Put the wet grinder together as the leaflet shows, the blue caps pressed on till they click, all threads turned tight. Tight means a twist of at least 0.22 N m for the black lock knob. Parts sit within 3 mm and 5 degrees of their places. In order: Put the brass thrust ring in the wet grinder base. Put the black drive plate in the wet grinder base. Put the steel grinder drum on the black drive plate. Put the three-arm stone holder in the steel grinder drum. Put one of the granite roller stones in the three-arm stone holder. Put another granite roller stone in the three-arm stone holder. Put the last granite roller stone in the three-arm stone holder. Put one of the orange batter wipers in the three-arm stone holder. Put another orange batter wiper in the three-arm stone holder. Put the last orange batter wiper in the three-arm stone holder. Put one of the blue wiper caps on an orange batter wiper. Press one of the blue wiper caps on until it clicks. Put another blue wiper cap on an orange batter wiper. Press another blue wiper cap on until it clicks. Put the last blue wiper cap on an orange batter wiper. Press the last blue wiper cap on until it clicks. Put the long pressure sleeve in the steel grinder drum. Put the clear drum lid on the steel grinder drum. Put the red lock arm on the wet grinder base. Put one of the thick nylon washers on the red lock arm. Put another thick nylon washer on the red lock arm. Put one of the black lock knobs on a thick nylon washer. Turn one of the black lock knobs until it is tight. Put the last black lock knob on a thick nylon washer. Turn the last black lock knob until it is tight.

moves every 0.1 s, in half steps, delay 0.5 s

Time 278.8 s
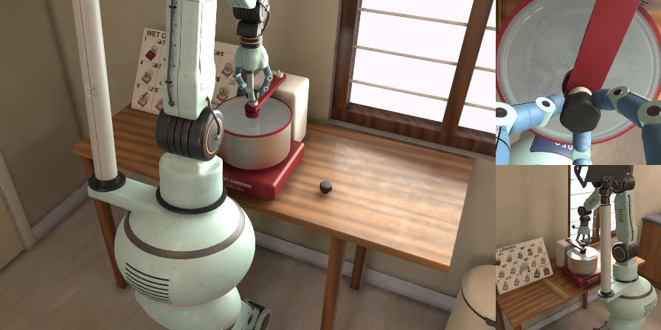C538 R499675561500600500579500439028t500478645i523509646m484513645e473559497

Rt500496500i503502500m497502500
Rt500495500i504504500m494502500
Rt500494500i503504500m493502500
Rt500496501m493501501
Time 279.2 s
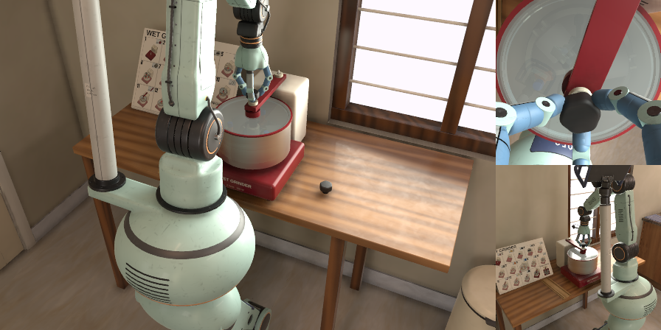C538 R499675561500600500579500439029t500478645i523509646m484513645e473559497

Ri500502501m496500501
hold
Ri500501500
hold
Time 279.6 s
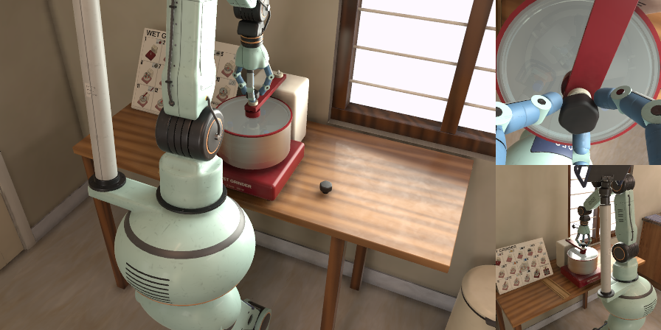C538 R500675562500600500579500438038t500473646i526511646m479515646e473559497

hold
R501466498
R509432495500494500500
R531426482500474500500
R556438473500454500500
R577462464500440500500
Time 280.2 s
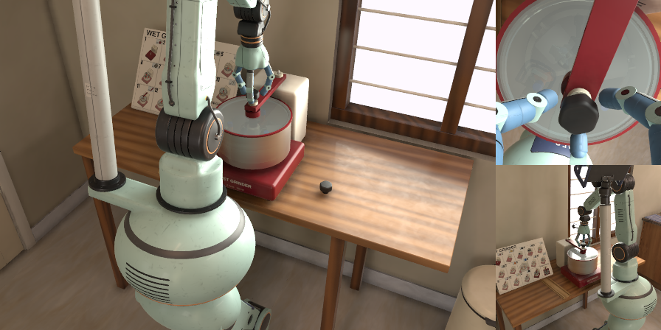C538 R500675562500600500579500438046t500469647i527515646m473516647e473559497

R586488459498432499500
R586504459498428499500
R581512460498428499500
R575522464499428497500
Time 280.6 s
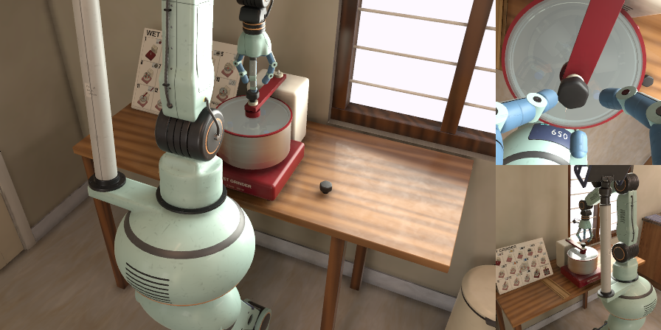C538 R503664560500600501584500445046t500469647i527515646m473516647e470558491

R567532469501428498500
R556546473499428497500
R548558477499428497500
R541570480498428499500
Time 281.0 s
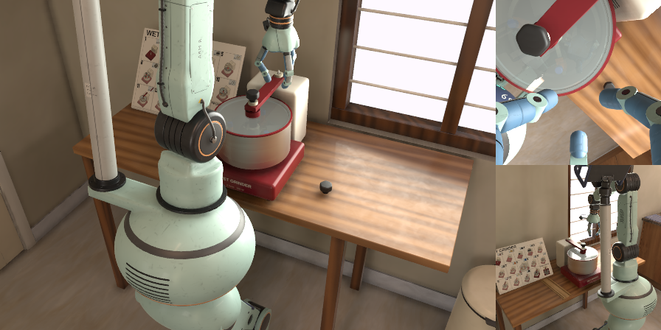C538 R521659551500600500600500492046t500469647i527515646m473516647e470558490

R535580482498428499500
R528588485501428498500
R522592488501428498500
R522592489501428498500
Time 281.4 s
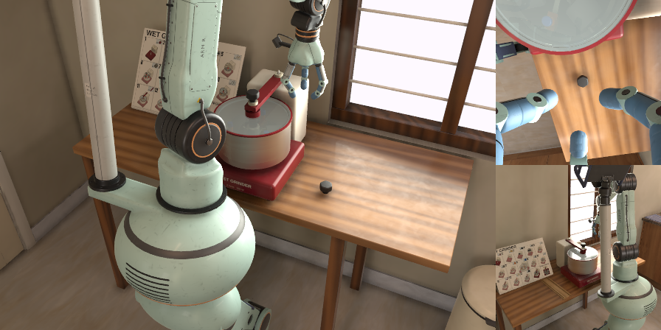C538 R535666544500600500589500545046t500469647i527515646m473516647e477559496

R522594489500428500500
R522596488498428499500
R522592489501430498500
R522590489501430498500
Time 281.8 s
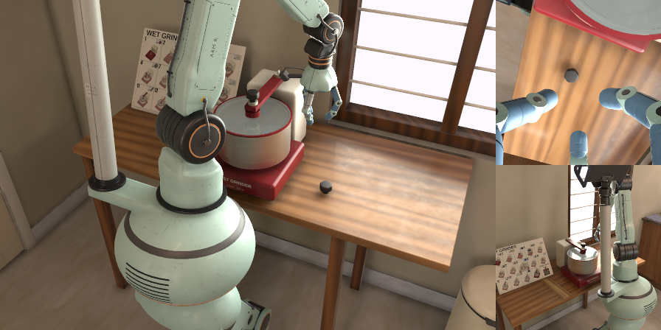C538 R543683539500600500553500585046t500469647i527515646m473516647e488563503

R520584489501434498500
R516568492501448498500
R511548494500464500500
R503524497500480500500
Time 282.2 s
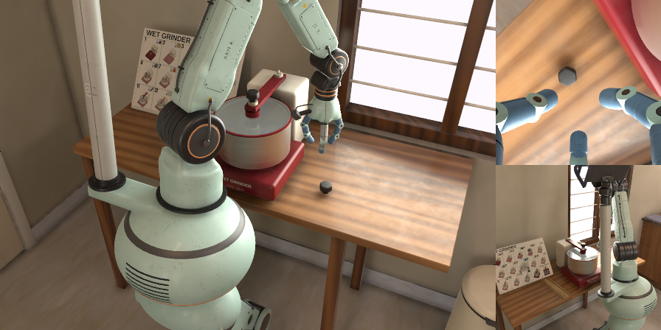C538 R548704537500600499500501600046t500469647i527515646m473516647e503571511

hold
hold
hold
hold
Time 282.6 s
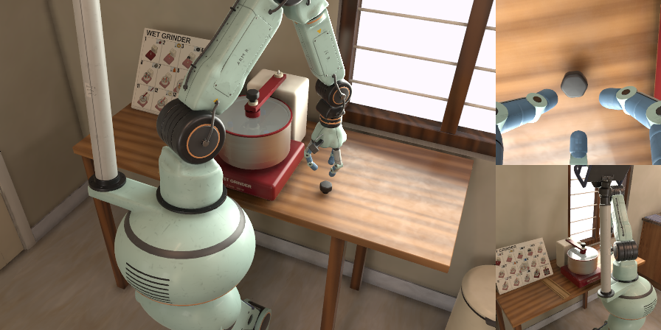C538 R553723534501600500454500589046t500469647i527515646m473516647e516582518

R503522499498502499500
R503542499498504499500
R503544499
R500534500
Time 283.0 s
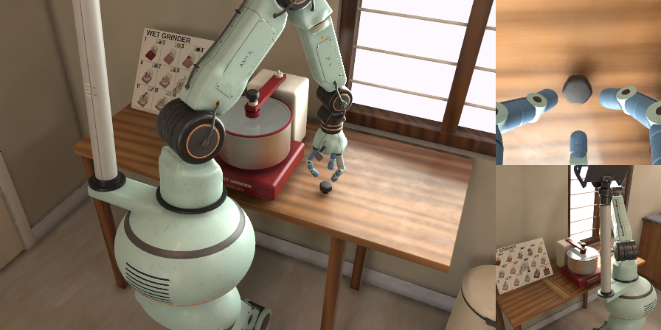C538 R553726534501600500446500584046t500469647i527515646m473516647e518584518

R498530499
R498526499
R500516500
hold
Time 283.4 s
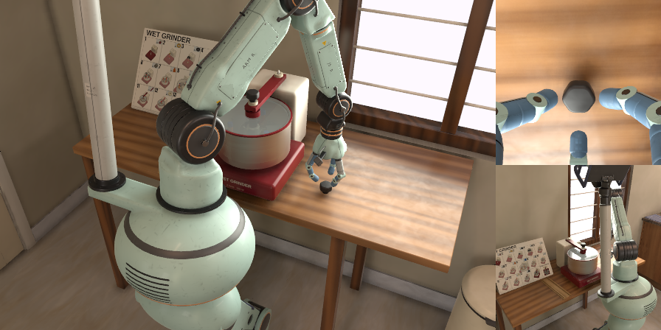C538 R553731534501600499448501585046t500469647i527515646m473516647e520587520

hold
Rt500505500i495498500m505497500
Ri491495500m509494500
Rt500505500i494497500m505497500
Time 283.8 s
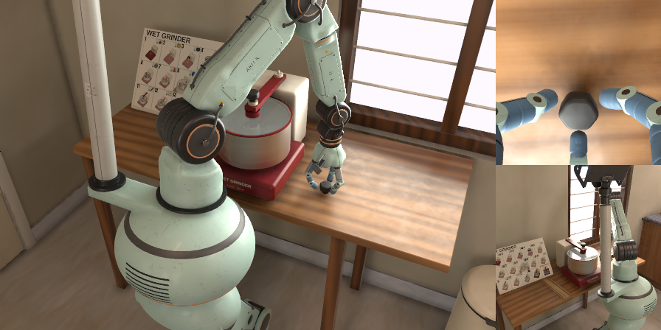C538 R553738534501600499448501585046t500469647i527515646m473516647e524593522

Rt500505500i496498500m505497500
Rt500501500i499500500m502499499
Rt500505498i492496497m509495496
Rt500509496i486492493m515492493
Rt500513494i482490491m518490491
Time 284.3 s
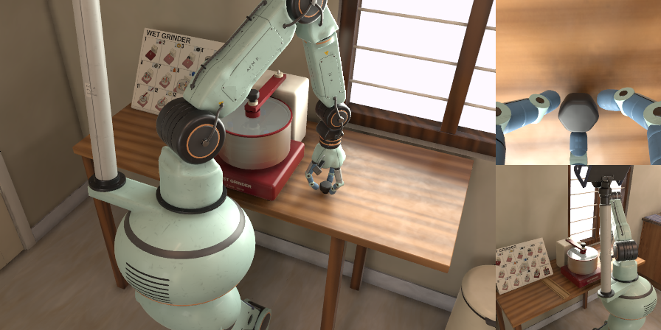C538 R553738534501600499448501585038t500473647i524513646m477514647e524593523

hold
Rt500512495
Ri484490492
hold
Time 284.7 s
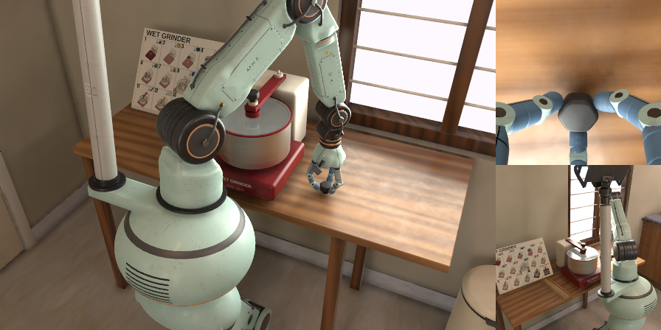C538 R553738534501600499448501585033t500475647i521512647m479512647e524593523

hold
R500484500
R500464500
R500438500
R499418502500498500500
R493410512500488500500
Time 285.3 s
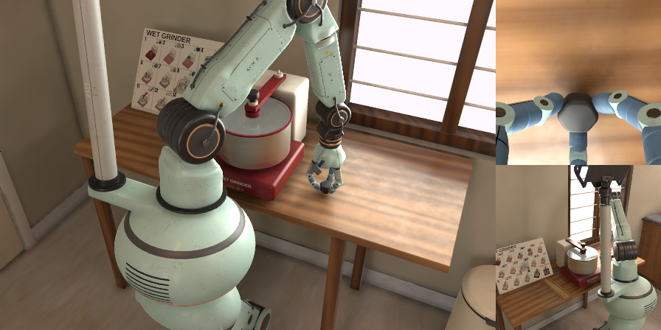C538 R553738534501600499448501585031t500476646i520512646m480511646e524593523

R488406525499478502500
R482410538499466502500
R479418547500458500500
R475422557500450500500
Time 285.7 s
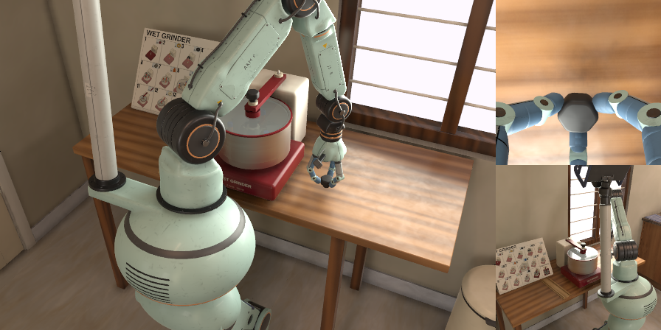C538 R553730534501600499448501585031t500476646i520512646m480511646e520587520

R471424560499446502500
R471426560499444502500
R471428560500444500500
R471430561500444500500
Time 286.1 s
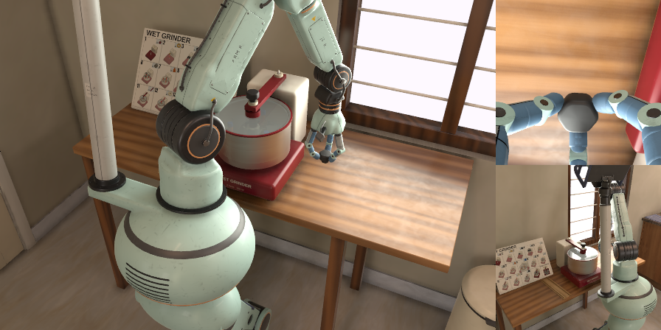C538 R551710539501600500435501576031t500476646i520512646m480511646e507575515

R470430563499444502500
R468432567501444503500
R468438569502442501500
R464448572500440500500
